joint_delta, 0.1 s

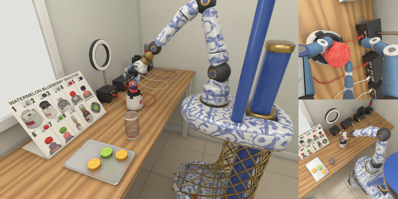R joints 29 15 38 126 -8 5 51, 556 76 189, 58 19 -79, 66 -67 32, 62, tips 0 -42 147, 32 18 146, -33 21 147. Torso joints 583. Base. Camera 2 920 585, 40 -79 -47, -90 -44 -3

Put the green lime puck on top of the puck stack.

R549491552488514535477527t500486500i515509501m487507500 B500500500
